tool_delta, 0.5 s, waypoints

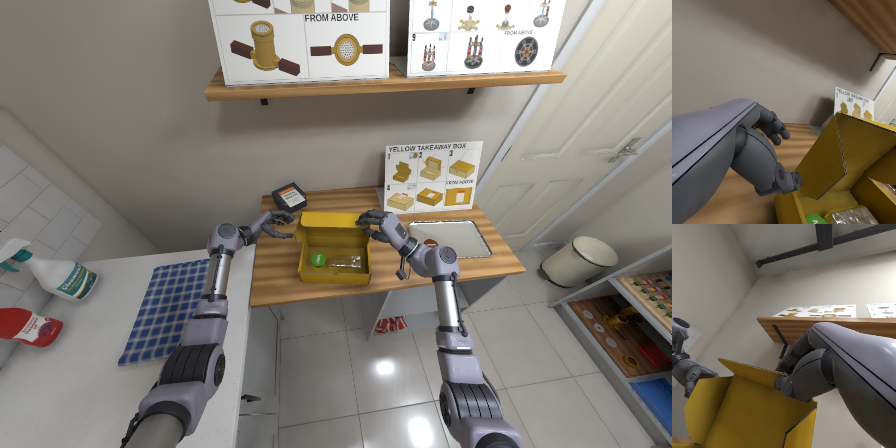R 75 523 438, -81 32 49, -20 -94 28, 0, tips 15 41 124, 21 54 125, 5 54 125, -11 53 122, -29 51 110. L -163 610 498, 85 51 12, 3 18 -98, 50, tips 15 -14 125, 23 -79 126, 5 -80 125, -14 -80 121, -35 -80 109. Base. Head 0 50. Camera 766, 0 77 64, 100 0 0

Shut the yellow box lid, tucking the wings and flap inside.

R500499500500500500501t504526487i499486494m500493496r500495498l500500500 L520503532501500501500t500499500i500500500m500501500r500501500l500500500 B500500500
